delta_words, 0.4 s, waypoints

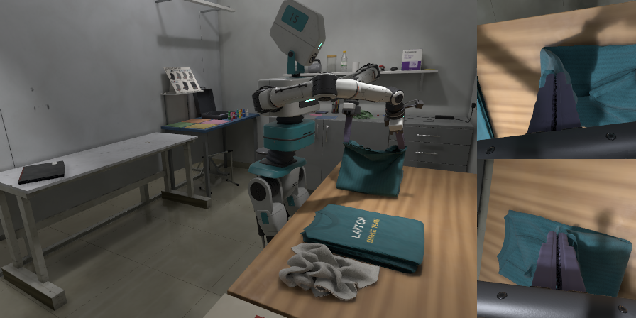R 692 337 1281, 40 85 34, -38 49 -78, 3. L 499 335 1408, -12 97 -21, 47 24 85, 2. Base. Camera 554, -1 28 96, 100 4 0

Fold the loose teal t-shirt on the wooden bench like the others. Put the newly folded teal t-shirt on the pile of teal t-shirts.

R left 21 up 1 near 34 cw 4 close 3 L left 12 near 21 cw 4 close 2 B500500540
